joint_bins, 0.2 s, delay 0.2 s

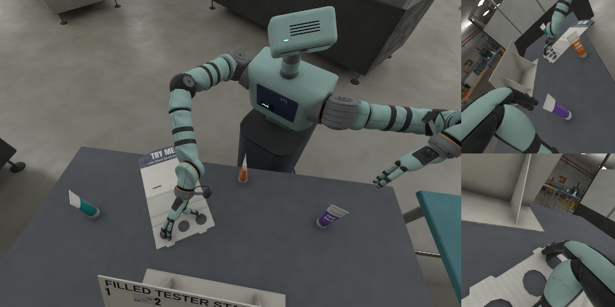R joints 115 29 -113 68 82 -39 114, 699 18 7, 11 38 -92, 98 -19 4, 81, tips 14 -20 98, 18 98 99, 4 100 99. L joints 125 144 -74 121 161 -109 23, 278 436 244, 0 0 -100, -90 43 0, 81, tips 13 10 103, 18 -89 104, 3 -90 105. Torso joints 167. Base. Camera 776 253 735, -47 -34 -82, -62 79 3

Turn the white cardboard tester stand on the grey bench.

124 138 136 141 138 141 85 255 130 128 128 128 128 128 128 128 128 128 128 128 128 128 128 128 255 128 128 128 128 128 128 128 128 128 128 128 128 128
